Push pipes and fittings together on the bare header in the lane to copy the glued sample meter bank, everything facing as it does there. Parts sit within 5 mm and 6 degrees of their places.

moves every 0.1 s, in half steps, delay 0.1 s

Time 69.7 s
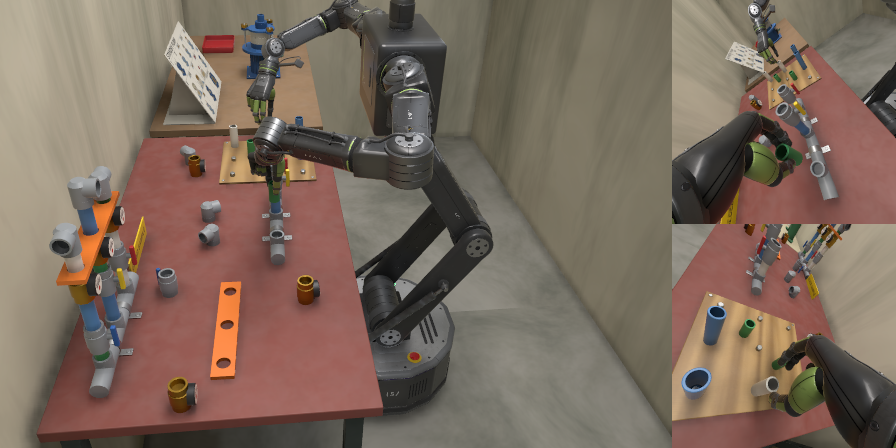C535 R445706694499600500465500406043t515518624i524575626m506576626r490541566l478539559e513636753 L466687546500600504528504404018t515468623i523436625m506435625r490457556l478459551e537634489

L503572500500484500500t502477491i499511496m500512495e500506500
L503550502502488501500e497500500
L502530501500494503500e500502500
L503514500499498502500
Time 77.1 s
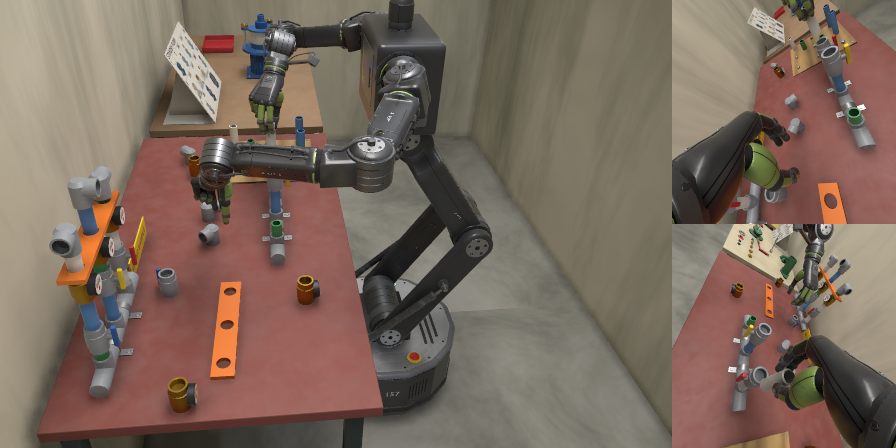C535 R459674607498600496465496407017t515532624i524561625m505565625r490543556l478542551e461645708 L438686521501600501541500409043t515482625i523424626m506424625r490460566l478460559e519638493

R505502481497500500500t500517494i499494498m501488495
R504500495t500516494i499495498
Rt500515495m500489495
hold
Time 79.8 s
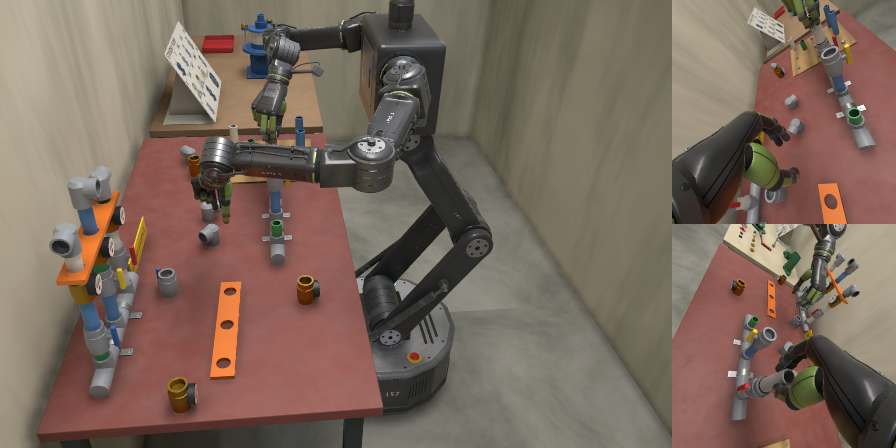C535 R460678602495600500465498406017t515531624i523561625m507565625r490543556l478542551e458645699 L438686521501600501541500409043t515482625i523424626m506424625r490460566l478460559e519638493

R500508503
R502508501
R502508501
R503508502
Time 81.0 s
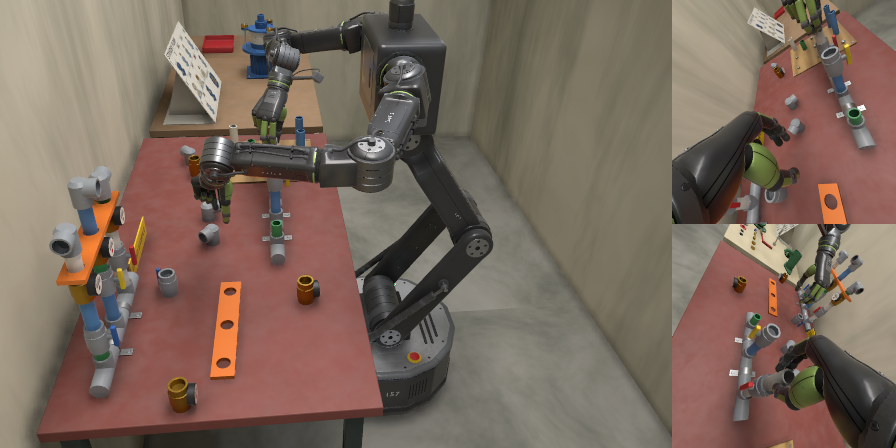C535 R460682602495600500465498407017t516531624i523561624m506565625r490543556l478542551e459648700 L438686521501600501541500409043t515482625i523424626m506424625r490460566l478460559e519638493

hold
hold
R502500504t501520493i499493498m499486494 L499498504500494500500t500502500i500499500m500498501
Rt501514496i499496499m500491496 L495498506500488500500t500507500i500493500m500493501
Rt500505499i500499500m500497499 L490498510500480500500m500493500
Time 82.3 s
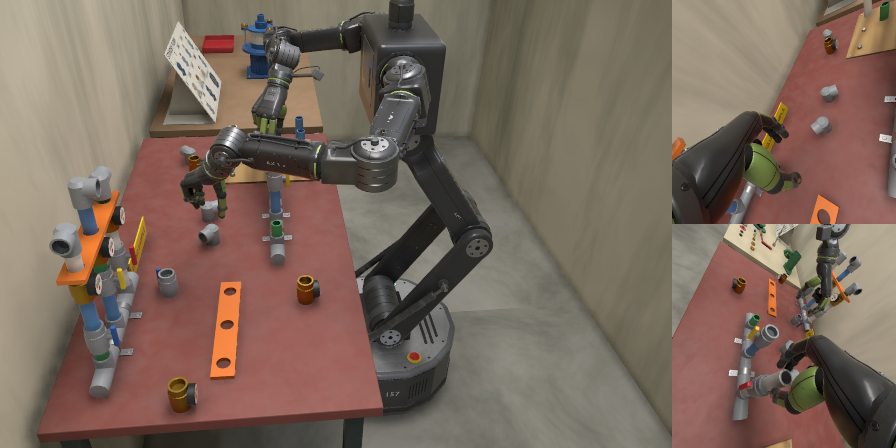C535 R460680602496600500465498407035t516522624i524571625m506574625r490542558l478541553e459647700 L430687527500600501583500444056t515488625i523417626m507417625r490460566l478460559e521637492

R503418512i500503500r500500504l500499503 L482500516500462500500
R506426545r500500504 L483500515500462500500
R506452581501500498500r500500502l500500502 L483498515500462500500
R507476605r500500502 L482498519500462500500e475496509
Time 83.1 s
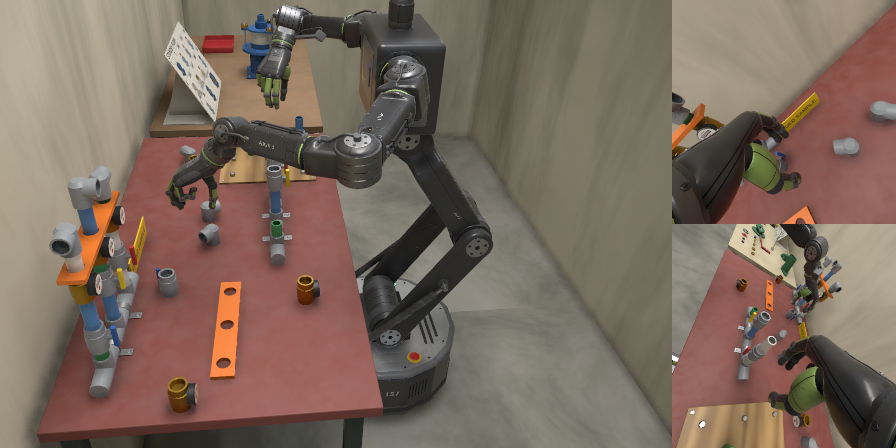C535 R462664632497600499465498406043t516518625i524576625m506576625r490541565l479539559e470638725 L421688533500600500600500497056t515488625i523417626m507417625r490460566l478460559e513637495

R511506610 L482502514500462500500
R508508610 L482502514500462500500
R508510610501500498500 L482502514499462502500
R508510610t499500500 L482502514497462500500
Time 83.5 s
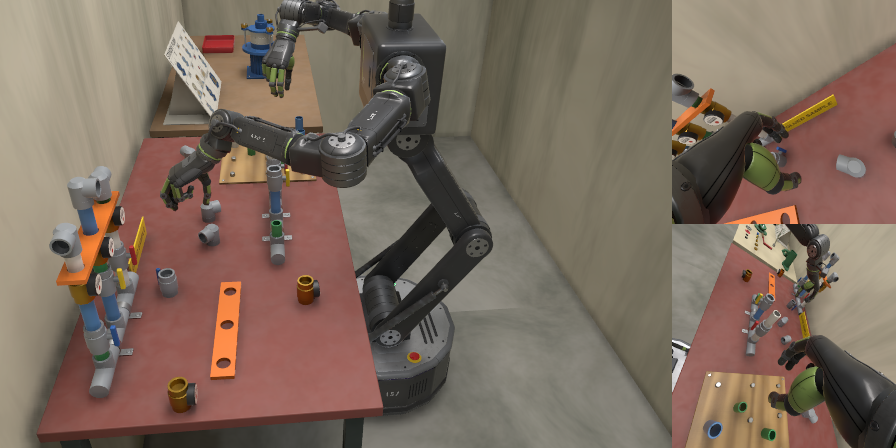C535 R463665656497600500465499406043t516518625i524576625m506576625r490540566l479539559e494636746 L416689535500600501597500526056t515488625i523417626m507417625r490460566l478460559e506639499

R509512609500500497500 L482502514498462499500
R508514607 L482502514500462500500
R508514607 L483504512500462500500e456500534
R508516607e592466503 L483506512500462500500
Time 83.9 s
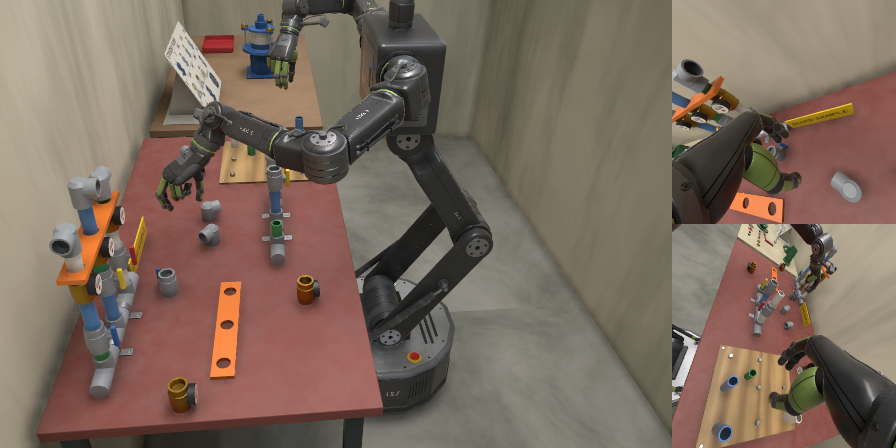C535 R465668680498600499465499406043t515518625i524576625m506576625r490540566l479539559e522627756 L412690539500600500585500552056t515488625i523417626m507417625r490460566l478460559e497641505

R508518607 L480502512500464500500
R506520606501500498500 L482504514498464499500
R507524605 L483504512498462499500
R507528605 L483506512500462500500
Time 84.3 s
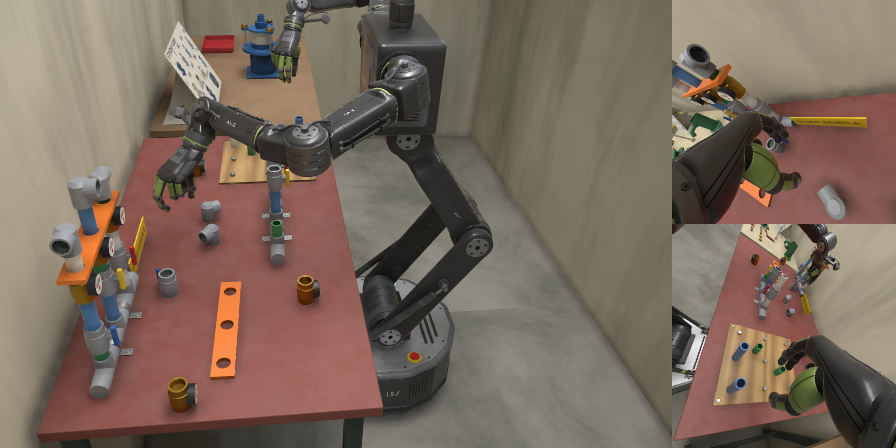C535 R466673704499600499465499406043t515518625i524576625m506576625r490540566l479539559e540621755 L408691541500600500567500574056t515488625i523417626m507417625r490460566l478460559e488642513

R508532603 L483508512500462500500
R509538599 L484508510500462500500
R508546590501498498500 L484508510500464500500
R506552571 L487508507498468499500
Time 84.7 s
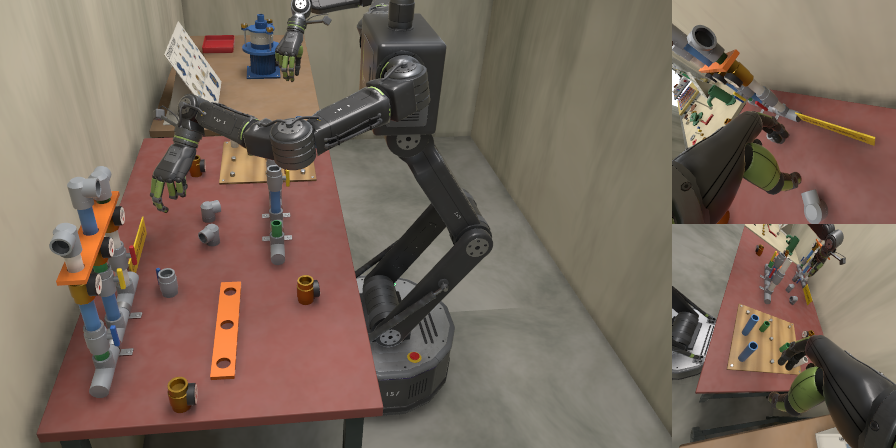C535 R468681726499600499465499406043t515518625i524576625m506576625r490540566l479539559e546619754 L404693544500600500543499590056t515488625i523417626m507417625r490460566l478460559e480644523

R505552549 L491508505498474499500
R503540525 L496506502499482502500
R504524508 L500504497499490502500
R503510500 L502502497500496500500
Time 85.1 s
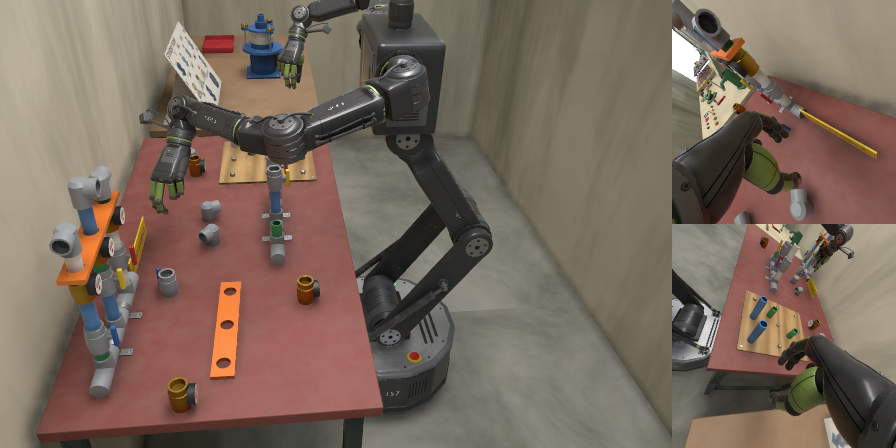C535 R468691736500600499466499406043t515518625i524576625m506576625r490540566l479539559e543620755 L401695545500600500527500596056t515488625i523417626m507417625r490460566l478460559e475645531

hold
hold
hold
L501498498
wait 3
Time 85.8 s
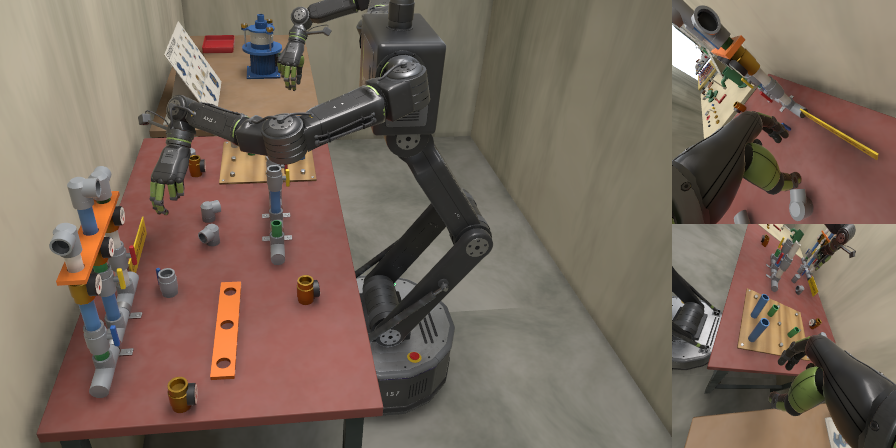C535 R468692736500600500466500406043t515518625i524576625m506576625r490540566l479539559e543620755 L401695545501600500526500597056t515488625i523417626m507417625r490460566l478460559e475645532

hold
R502498497 L502498497
R502496494 L502498494
hold
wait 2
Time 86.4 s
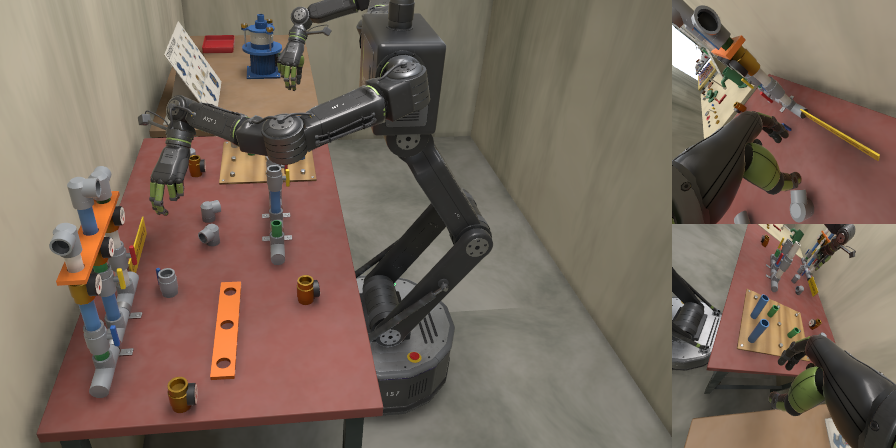C535 R468692736500600500466500406043t515518625i524576625m506576625r490540566l479539559e543620755 L401695545501600500526500597056t515488625i523417626m507417625r490460566l478460559e475645531

B500503500
B500513500
B500528500
B499543500
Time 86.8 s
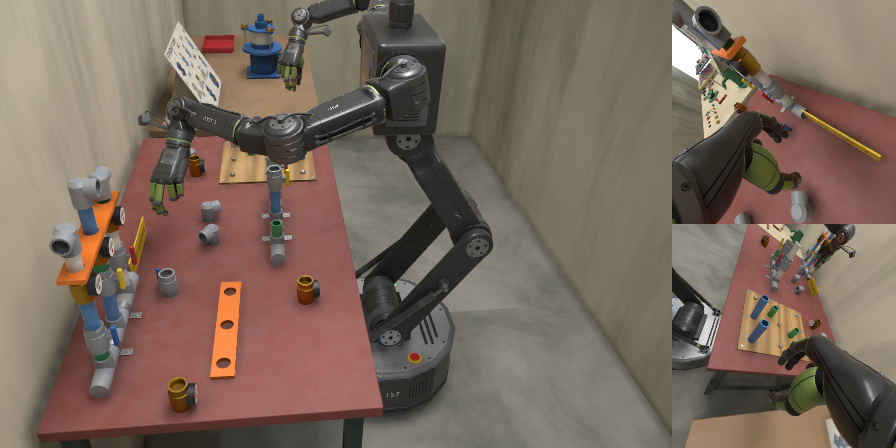C535 R468693735500600499466499406043t515518625i524576625m506576625r490540566l479539559e543620753 L401695544501600499526501597056t515488625i523417626m507417625r490460566l478460559e475645529

B499552500
B499556499
B499554499
R501504508 B499548500
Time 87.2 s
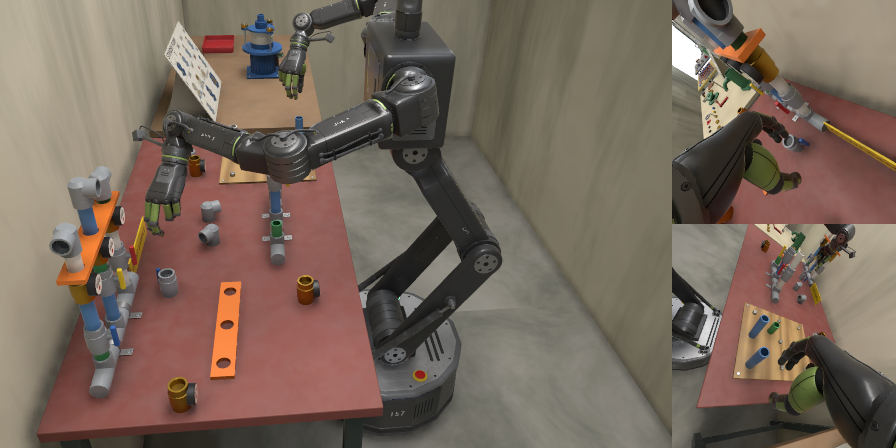C535 R471692712500600500466500406043t515518625i524576625m506576625r490540566l479539559e546620732 L404696521501600500526500597056t515488625i523417626m507417625r490460566l478460559e478645508

B500536500
B500521500
hold
hold
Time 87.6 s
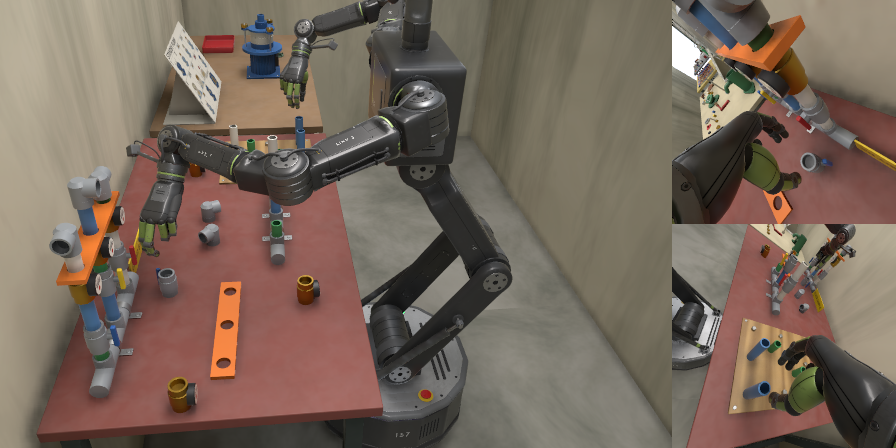C535 R473692695500600500466500406043t515518625i524576625m506576625r490540566l479539559e548620716 L406696505500600500526499596056t515488625i523417626m507417625r490460566l478460559e479645493

hold
hold
hold
hold
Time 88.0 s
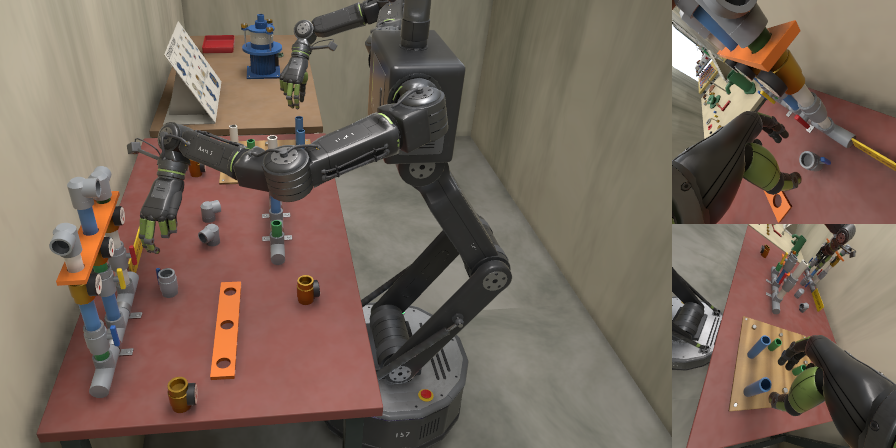C535 R473693698500600499466499406043t515518625i524576625m506576625r490540566l479539559e548620716 L406695507501600499526500596056t515488625i523417626m507417625r490460566l478460559e479645493

hold
hold
hold
hold
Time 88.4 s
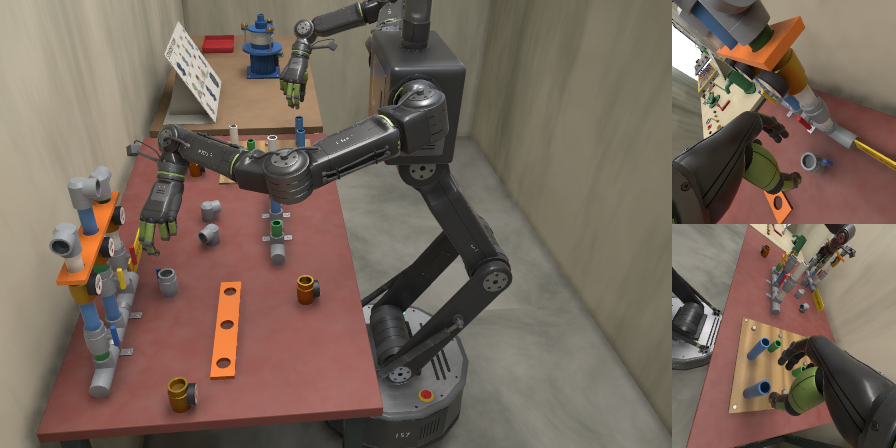C535 R473692696500600500466500406043t515518625i524576625m506576625r490540566l479539559e548620716 L406695506501600500526500596056t515488625i523417626m507417625r490460566l478460559e480645492

R502502497500496500500 L502508497
R502506497500490500500 L502520494
R502516501500482500500 L501538496
R503524502502476501500 L501550498
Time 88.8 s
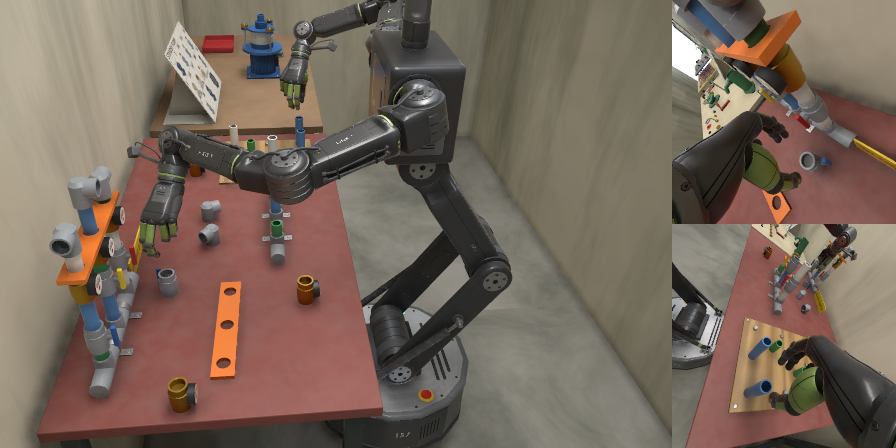C535 R473693697500600500469500405043t515518625i524576625m506576625r490540566l479539559e547621716 L406697506501600500526500596056t515488625i523417626m507417625r490460566l478460559e480646493

R503526502502476501500 L502552497
R503522502500478500500 L501544496
R504514501500484500500 L501530496500502503500
R503506500500490500500 L502518497
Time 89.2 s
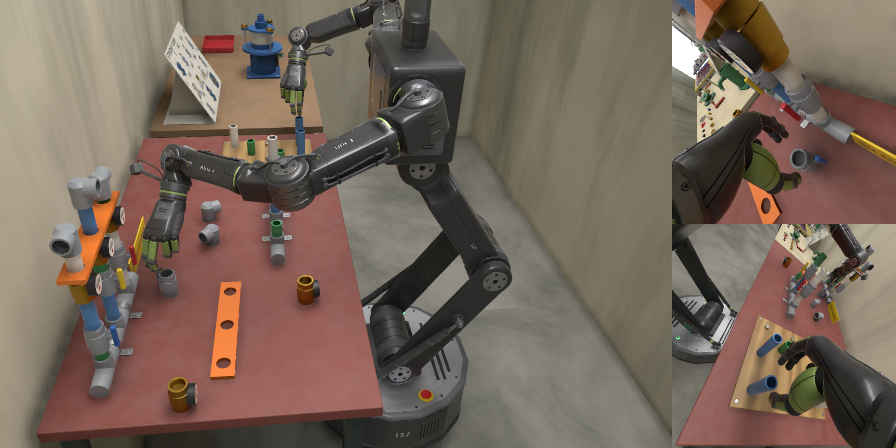C535 R473699698500600500486500401043t515518625i524576625m506576625r490540566l479539559e541623717 L405708505501600500526500596056t515488625i523417626m507417625r490460566l478460559e480652494

L502506497
hold
hold
hold
hold
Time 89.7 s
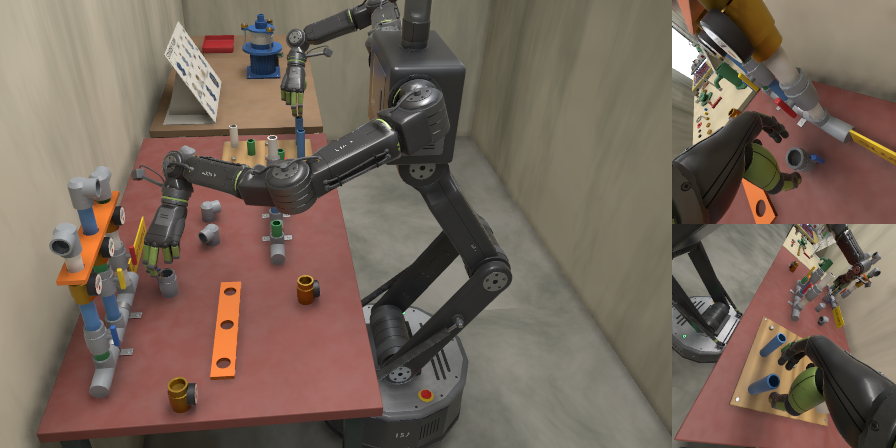C535 R473700698500600500490500400043t515518625i524576625m506576625r490540566l479539559e540624717 L405711505500600500527500596056t515488625i523417626m507417625r490460566l478460559e481653494

R502498497 L502508497501498498500
L504518495
L502532497
L502542497
L502542497
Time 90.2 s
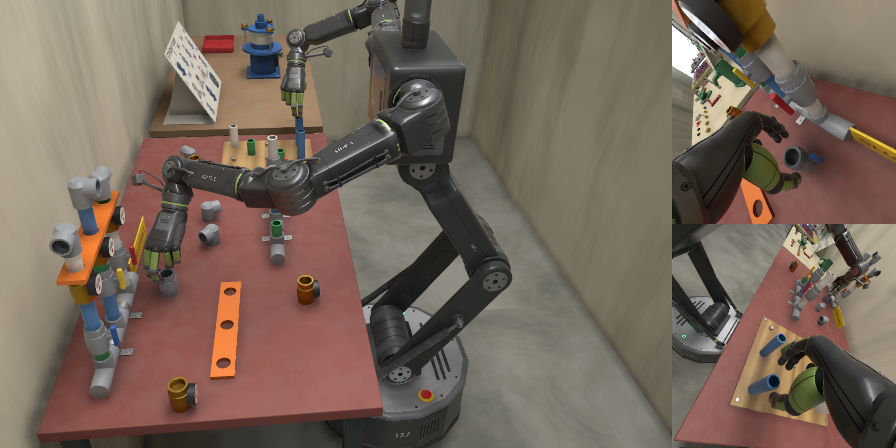C535 R473700698500600500490500400043t515518625i524576625m506576625r490540566l479539559e540624717 L406715505501600500526500596056t515488625i523417626m507417625r490460566l478460559e481655496

L501534498t500498500
L501522498t500493500i500502500m500503500r500500499e498504509
L503512500t500498500i500503500r500501500
L502504497t500493499m500503499r500500499
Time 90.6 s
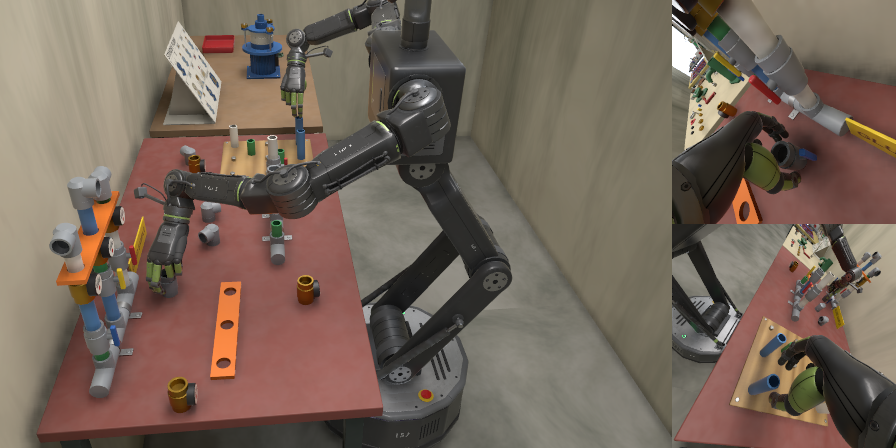C535 R473700698500600500490500400043t515518625i524576625m506576625r490540566l479539559e540624717 L405723505501600500526500596054t515486625i523417626m507418625r490460566l478460559e481658498

Lt500502500m500501500r500500501
hold
hold
L503498500
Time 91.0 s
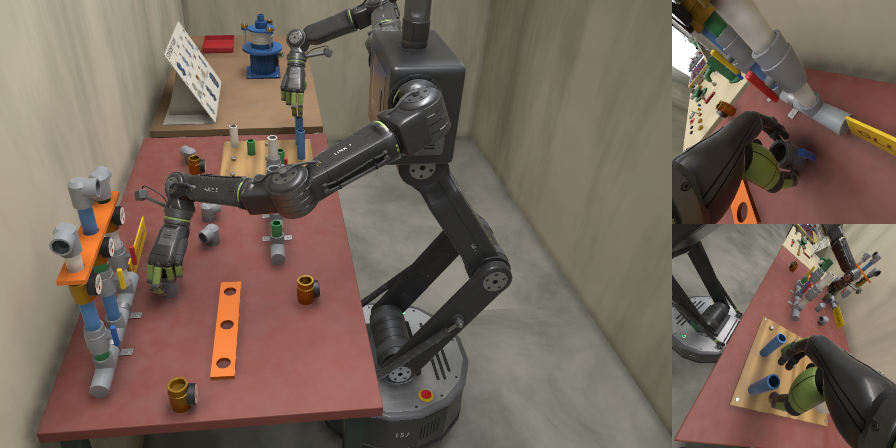C535 R473700698500600500490500400043t515518625i524576625m506576625r490540566l479539559e540624717 L406724504500600500526500596051t515486625i523420626m506420625r490460566l478460559e481658498

hold
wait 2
L500494500t500497500i500502500m500501500r500500499
L499490502t500490499i500505499m500505499r500500498l501500499
Lt500495499i500503499m500503499r500500499l501500500
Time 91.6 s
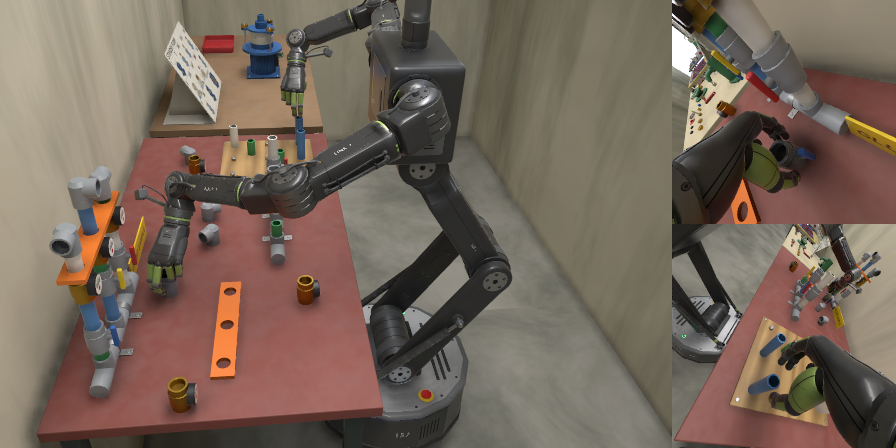C535 R473700698500600500490500400043t515518625i524576625m506576625r490540566l479539559e540624717 L405723505500600500526500596049t515485625i523421626m506421625r490460566l478460559e481658498

Lt501482496i500509498m500509498r500500498l501500498
Lt500503500i501500500m500500501r500500501l500500501
Lt500503501i500501501
Lt500499500m500501500r500500501l500500501
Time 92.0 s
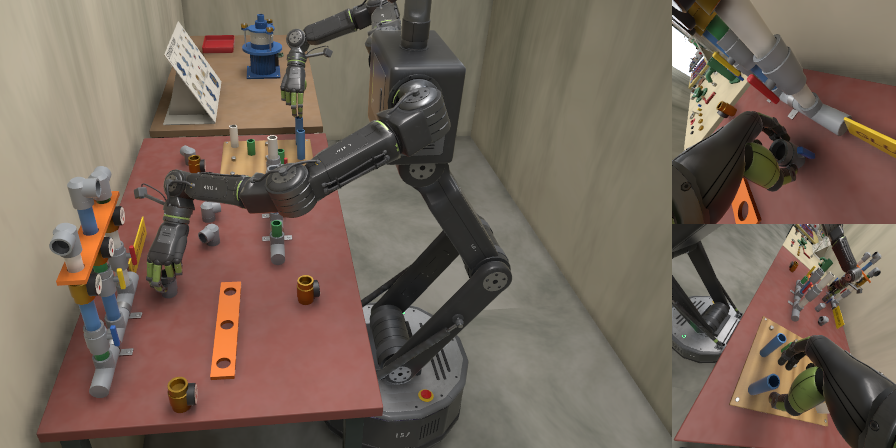C535 R473700698500600500490500400043t515518625i524576625m506576625r490540566l479539559e540624717 L405723505501600500526500596038t516478624i524425625m507425625r490460565l479461559e481658498

Lt500489499i499505500m500505499r500500497l500500498
Lt501484497i499507499m500508498
Lt500502501i500501500m500500501r500500501l500500501
L503496500t500495499i500505499m500504499r500500501l500500501
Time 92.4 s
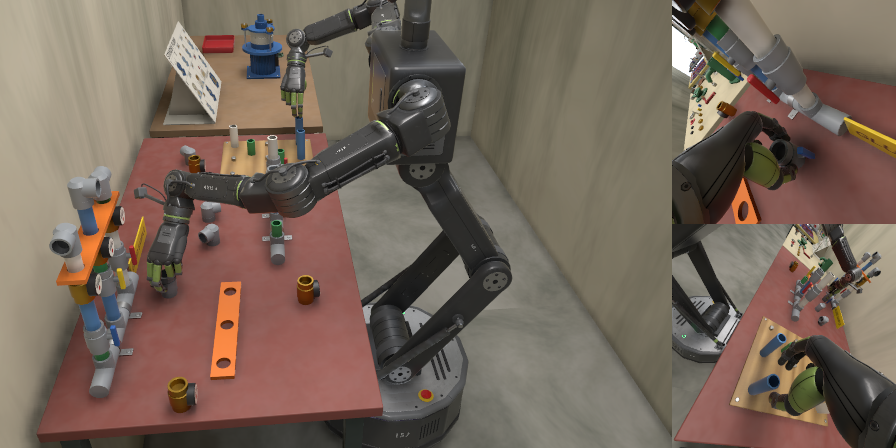C535 R473700698500600500490500400043t515518625i524576625m506576625r490540566l479539559e540624717 L405723505501600500526500596035t516476624i523426625m507425625r490460563l479460558e481658498

Lt501485496i500509498m499508498r500499499l500500499
L501496498t502472491i499514497m499513496r500500497l501500497
L501492498t503470489i498515496m499514495r500500497
L501480498t503470490i498516496m500515495r500500497l501499498
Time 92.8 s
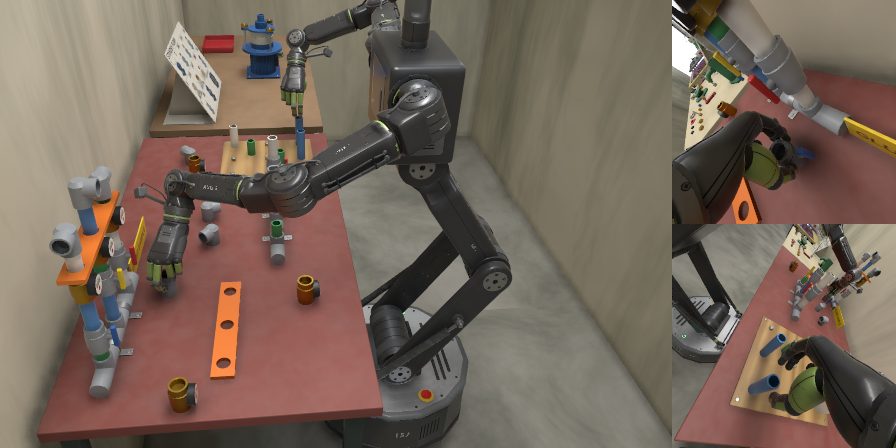C535 R473700698500600500490500400043t515518625i524576625m506576625r490540566l479539559e540624717 L405722505501600500526500596033t515475624i524428625m506426625r490460563l479461557e481657498

L502468497t502472491r500500497l501499498
L506456499502510501500t502473492i498515497l500500498
L509452505502522501500t502475492i498514497m500513496r500500497l500500498
L517454508500532500500t502478494i498512498m500511497l500500498
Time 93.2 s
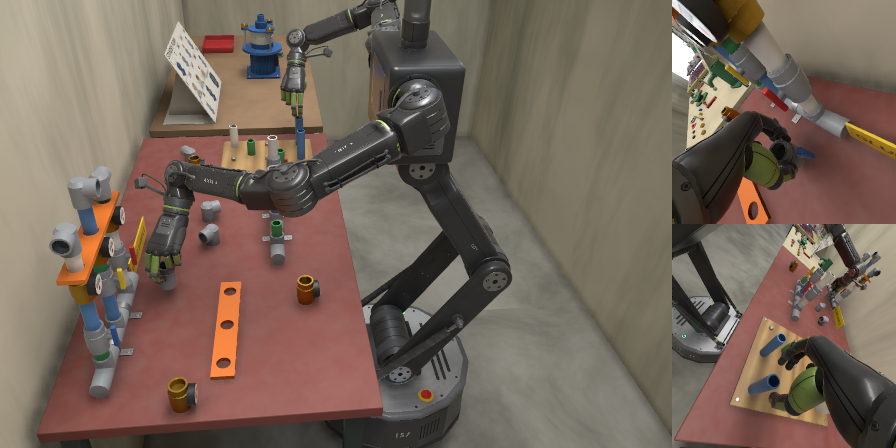C535 R473700698500600500490500400043t515518625i524576625m506576625r490540566l479539559e540624717 L406715505500600501531500595033t515475624i524428625m506427625r490460560l479460554e481655495

L524460511500536500500t501481495i499510498m500510498r500499498l500499498
L529468515500536500500t501483496i499509498m500509498r500499498l500499498e523480454
L531472519500536500500t501485496i499508498m500508498
L532472520500538500500t501486497i499507499m500507498r499499499l500499499
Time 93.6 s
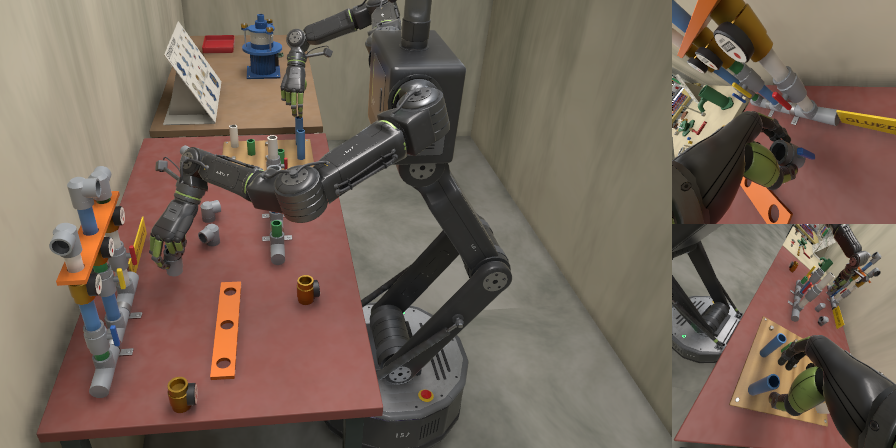C535 R473700698500600500490500400043t515518625i524576625m506576625r490540566l479539559e540624717 L411708509500600500555500583033t515476624i524428625m506427625r490459557l478459552e486651485

L535474520500538500500t501486497
L535478520502536501500t501485497r499498499
L535480520503536500500t501485496
L537480521501538498500
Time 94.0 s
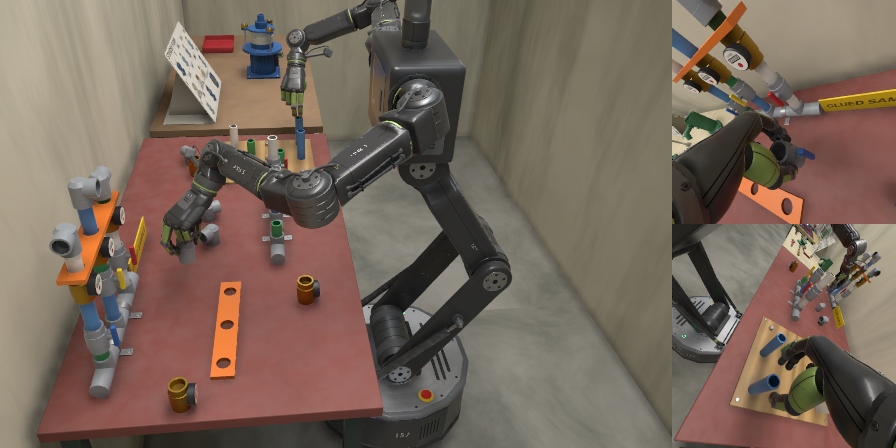C535 R473700698500600500490500400043t515518625i524576625m506576625r490540566l479539559e540624717 L418703514499600500576501565034t515476624i524428626m506427625r490458556l478458551e492649477

L536480523500538500500t501486496
L537482524502536501500t501486497i499507498e524486473
L538484522502536501500t501485496i499508498e524482473
L538486520500536500500t502483496i499509498m500508498
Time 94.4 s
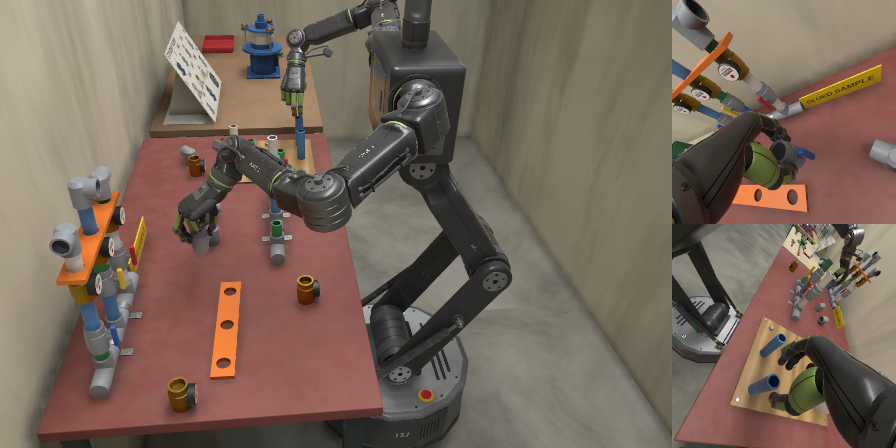C535 R473700698500600500490500400043t515518625i524576625m506576625r490540566l479539559e540624717 L425699519499600500591501541034t515476624i524428626m506426625r490457556l478458551e497646470

L537486521501536498500t502481495m500509497
L538486522501538498500t502480495i499510498
L538486522502538501500
L538486522502536501500
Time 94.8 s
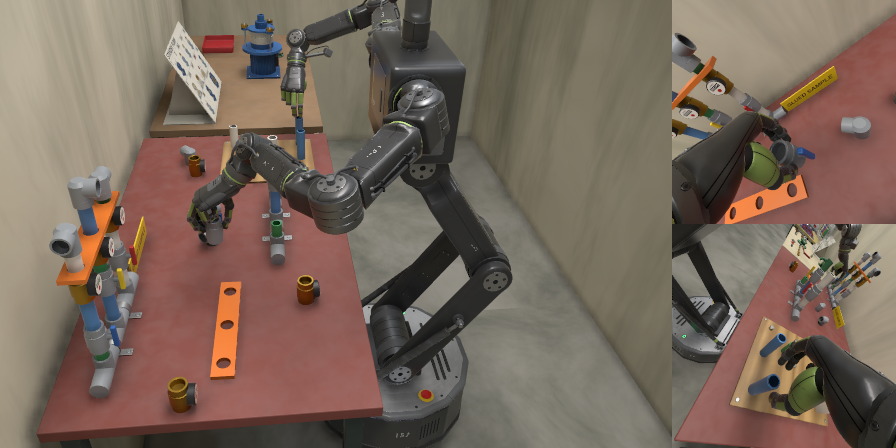C535 R473700698500600500490500400043t515518625i524576625m506576625r490540566l479539559e540624717 L433697524500600500599500514033t516476624i524428625m506427625r490457556l478458551e503644466

L538488522500536500500t501481495
L538488522500536500500
L538488522503536500500
L538488522503538500500
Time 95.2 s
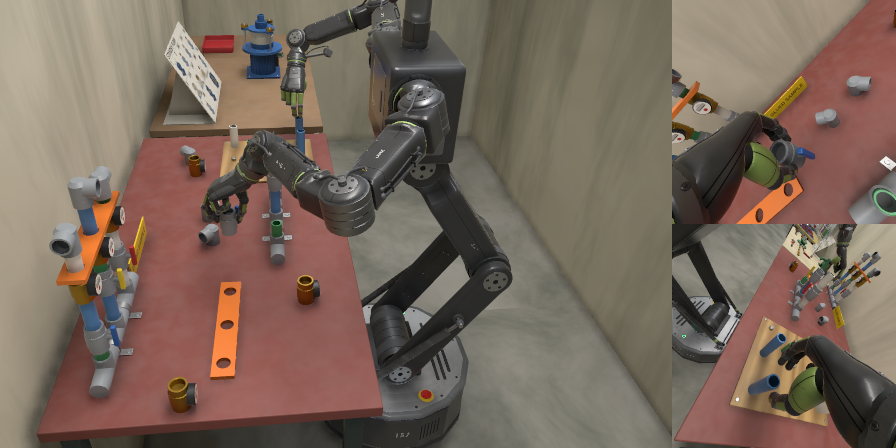C535 R473700698500600500490500400043t515518625i524576625m506576625r490540566l479539559e540624717 L441695530499600500599501486033t516476624i524428625m506427625r490457556l478458551e507642462

L538490522502538501500t502482495i498509498
L540492521500536500500
L541492522500536500500
L538492522502536501500e511486493
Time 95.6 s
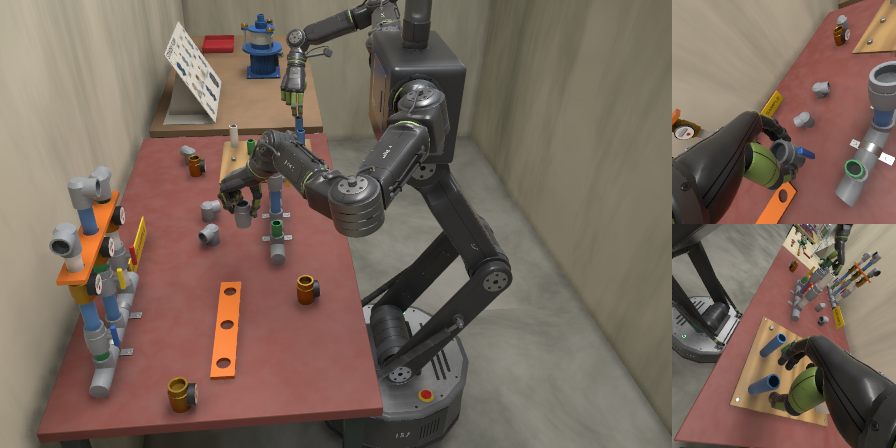C535 R473700698500600500490500400043t515518625i524576625m506576625r490540566l479539559e540624717 L449693535500600500591500459033t516476624i524428625m506427625r490457556l478458551e511641459

L538492522503538500500
L538492522501538498500
L538494522500536500500t501481495
L538498522502536501500
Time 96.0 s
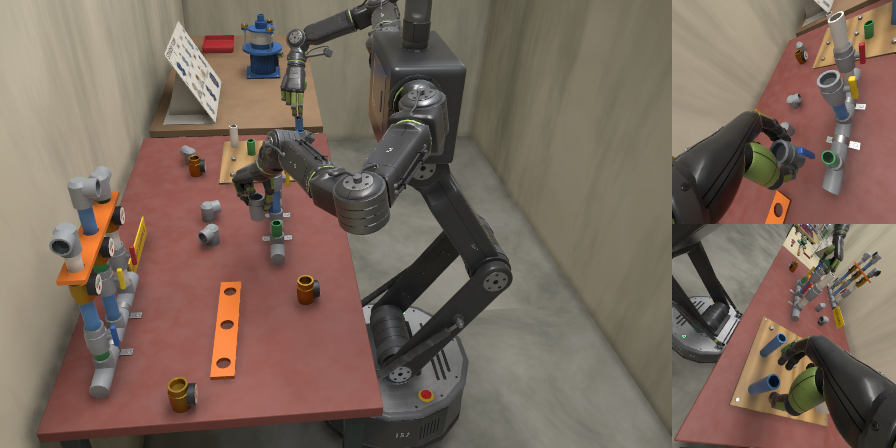C535 R473700698500600500490500400043t515518625i524576625m506576625r490540566l479539559e540624717 L457692540500600501576501435033t516476624i524428625m506427625r490457556l478458551e513639458

L538500522503534500500
L534502519501530498500
L526504515500526500500
L517504508500518500500
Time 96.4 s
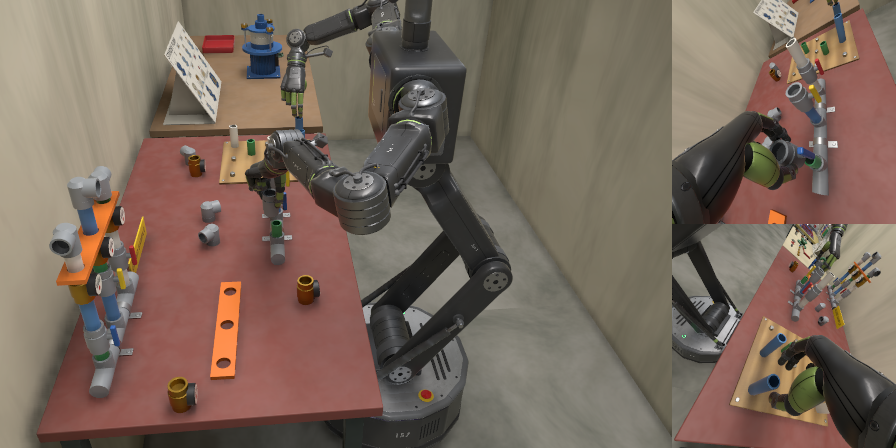C535 R473700698500600500490500400043t515518625i524576625m506576625r490540566l479539559e540624717 L464692545500600501558501419033t516476624i524428625m506427625r490457556l478458551e514639458

L510504503501510498500
L504502501
L501500498500502500500
hold
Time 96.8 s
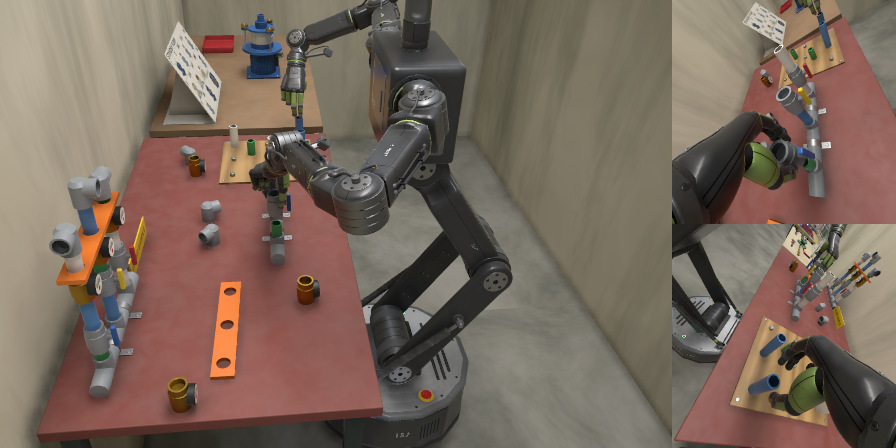C535 R473700698500600500490500400043t515518625i524576625m506576625r490540566l479539559e540624717 L466694547500600501553501415033t516476624i524428625m506427625r490457556l478458551e513639458

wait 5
R501500498 L503500500
R501504498 L503504500
R502508497 L504508498
R502508497 L502510497500502500500
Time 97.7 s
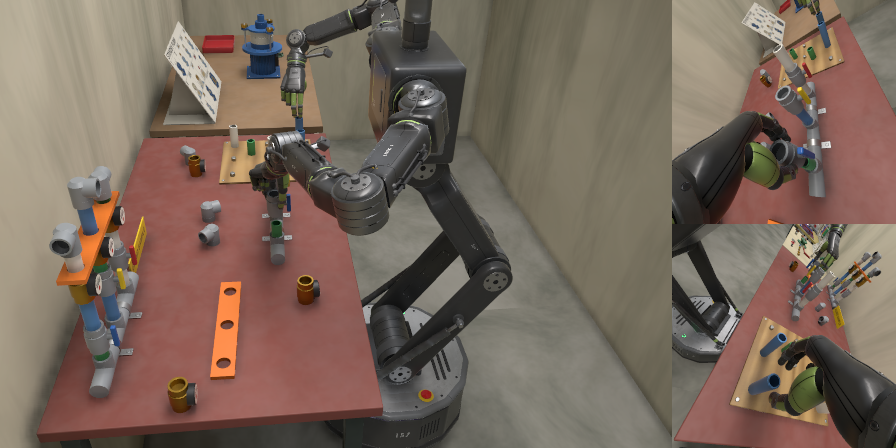C535 R473701698500600500490500400043t515518625i524576625m506576625r490540566l479539559e539624717 L466694547500600501552501415033t516476624i524428625m506427625r490457556l478458551e513639458

R502508497 L504510498
R501508498502500501500 L503510500
R501508498 L503508500
R504508498 L501508498
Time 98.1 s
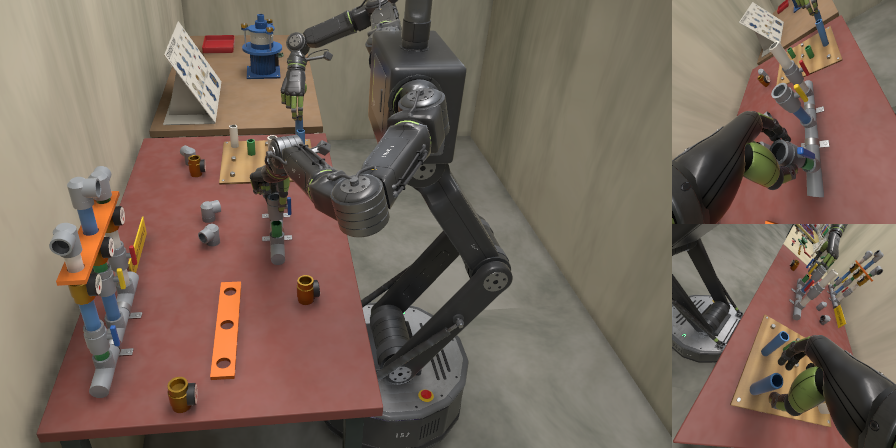C535 R473703698500600500490500400043t515518625i524576625m506576625r490540566l479539559e539624717 L466697547500600501551501414033t516476624i524428625m506427625r490457556l478458551e513640459

R504508498 L504508498499502502500
R501508498 L504508498
R501508498 L503508500
R501508498 L501508498
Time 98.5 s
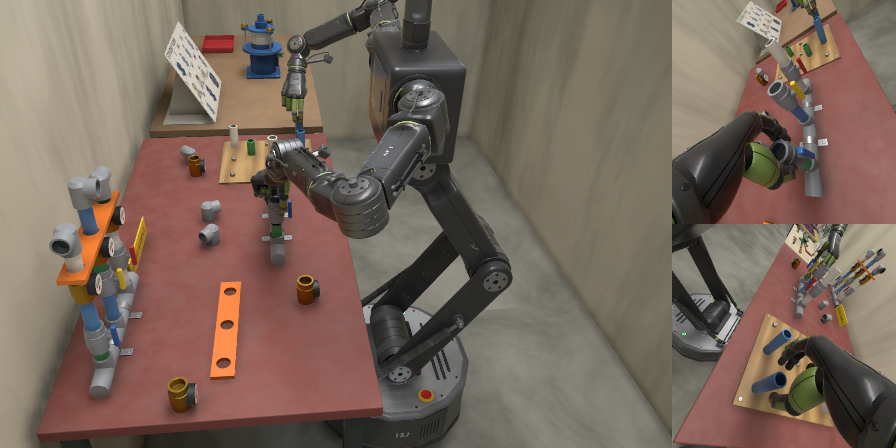C535 R473706698500600500490500400043t515518625i524576625m506576625r490540566l479539559e538625717 L466699547500600500551500414033t516476624i524428625m506427625r490457556l478458551e513641459

R501506498t500504500i500499500m500499500 L501508498
R501506498t501511498i499495499m500495499r500500498l500500499 L501508498
R501508498t500504500i500495500m500495500r500500501l500499500 L501508498
R501508498t501506499i500497500m500497500r500500499 L502508497
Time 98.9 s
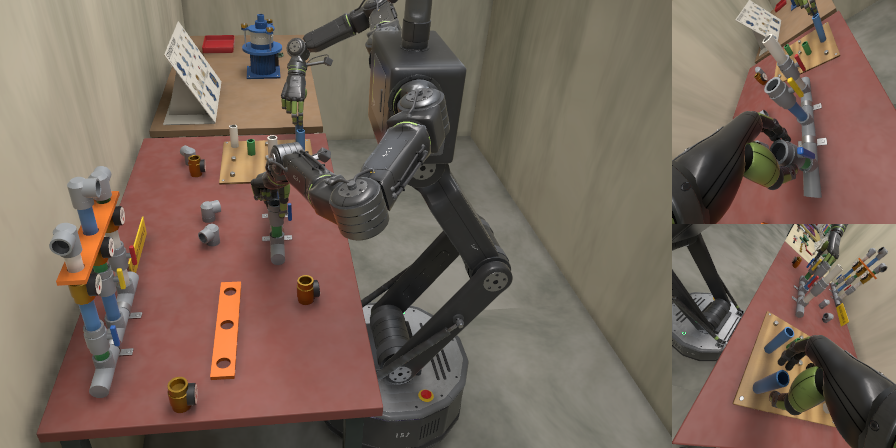C535 R473708698500600500490500400038t515522624i524574625m506575625r490540566l479539559e537625717 L466701547500600500551500414033t516476624i524428625m506427625r490457556l478458551e513642459

R502508497t501514497i500493499m500493498r500500498l500500498 L502508497
R502508497t500504500i500498500m500498500r500500499l500501500 L501508498
R502508497t499495501i500501501m500500501r500500501l500500501 L503508500t500481495
R501508498t499490502i500503501m500503502 L503508500
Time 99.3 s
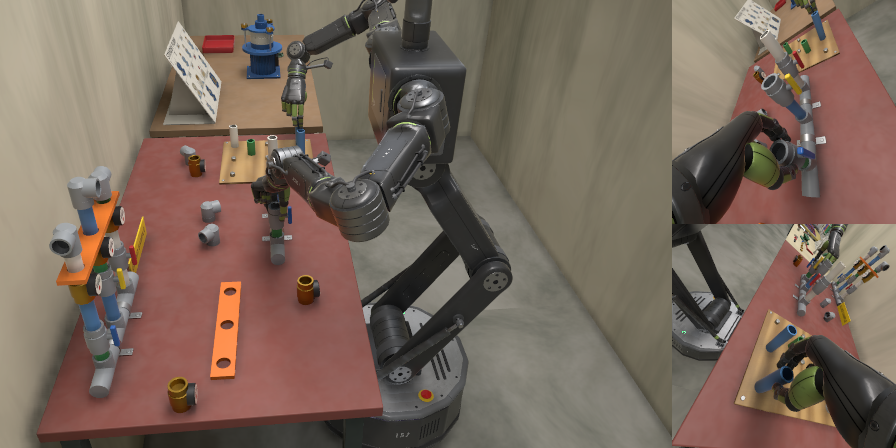C535 R473710698500600500490500400021t516532623i523568625m506568624r490540564l478539558e536626717 L466703547500600500551500414033t516476624i524428625m506427625r490457556l478458551e513643459

R501506498 L501508498
Rt500497500m500501500 L501508498
L502506497
L502498497
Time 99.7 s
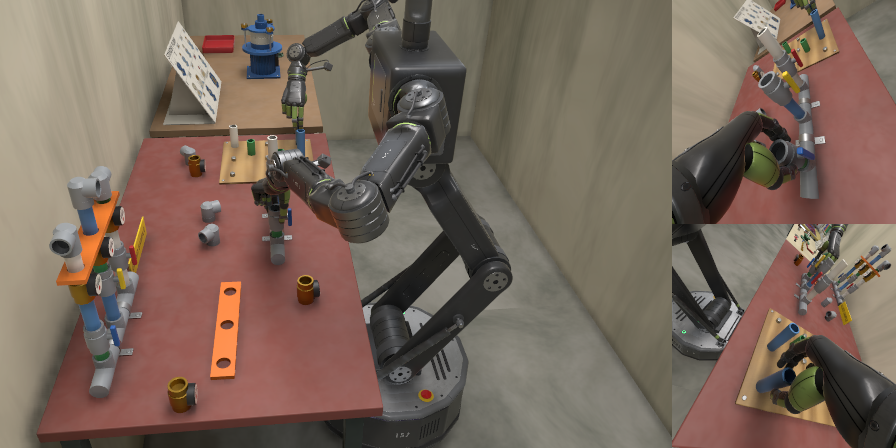C535 R473712698500600500490500400034t515523625i524571626m506571626r490540566l478539560e536626717 L466705547500600500551500414033t515476624i524428625m506427625r490457556l478458551e513644459

hold
hold
hold
hold
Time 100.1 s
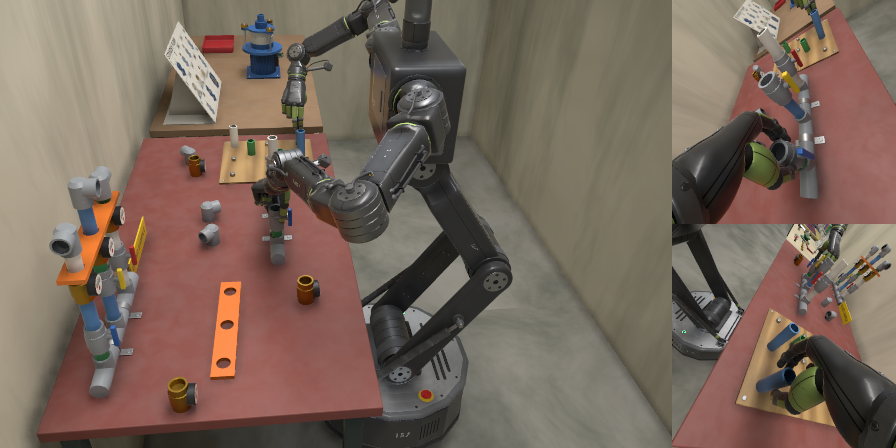C535 R473712698500600500490500400034t515522624i524571626m506571626r490540566l478539560e536626717 L466705547500600500551500414033t515476624i524428625m506426625r490457556l478458551e513644459

hold
Rt500502500i500498500m500498500 L501500496t501488497i499506499m500506499
R501496498t501509499i500495499m500495499r500500499l501501499 Lt500498500i500501500m500501500
Rt501506499i500497499m500497499r499500500 Lt500502500i500498500m500498500
Rt501516496i499491498m500492497r500500498l501501498 L501500498t500501500i500499500m500499500
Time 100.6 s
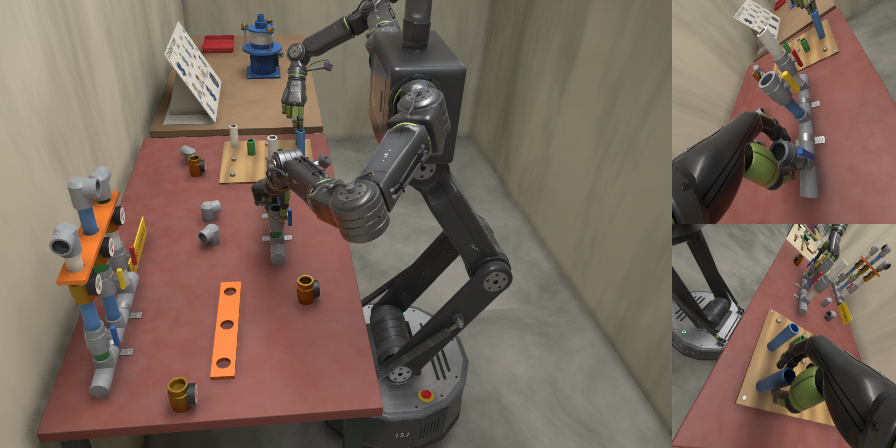C535 R473712698500600500490500400027t515527624i524568625m506568625r490540566l479539559e536626717 L466705547500600500551500414035t515477624i524427626m506426625r490457556l478458551e513644459

Rt500501500i500500501m500499500r500500501l500499500 L501498498t500502500i500498500m500498500
R501494498t501513497i499494499m500493498r500500499l500500499 Lt500501500i500499500m500499500
Rt503525490i498487496m500487495r500500497l500500498 L501496498t500506500i500495500m500495500r500501502l500501502
R502492497t504533485i498483494m499483493r500500497 L501494498t500507500i500495500m500494500r500500503l501502503
